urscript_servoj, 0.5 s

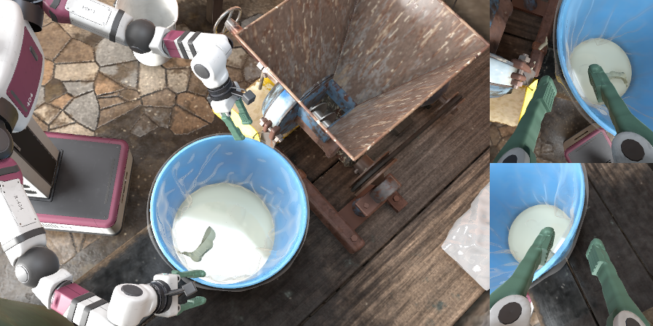R joints 40 63 51 -99 76 -24, 577 -456 990, 63 27 -73, 12 -96 -25, 45. L joints 71 4 52 -154 82 9, 648 -35 991, 48 -39 -79, -29 -92 27, 45. Torso joints 692. Camera 593 -555 2141, 6 34 -94, 99 8 9
servoj([0.6894, 1.1035, 0.8974, -1.7280, 1.3270, -0.4241]) # right
rq_move(141) # right
servoj([1.2325, 0.0647, 0.9007, -2.6935, 1.4245, 0.1628]) # left
rq_move(141) # left
set_torso([0.692])

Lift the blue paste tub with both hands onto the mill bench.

servoj([0.6587, 1.1902, 0.8729, -1.6332, 1.3614, -0.4740]) # right
servoj([1.1762, 0.0980, 1.0986, -2.6735, 1.5694, 0.2011]) # left
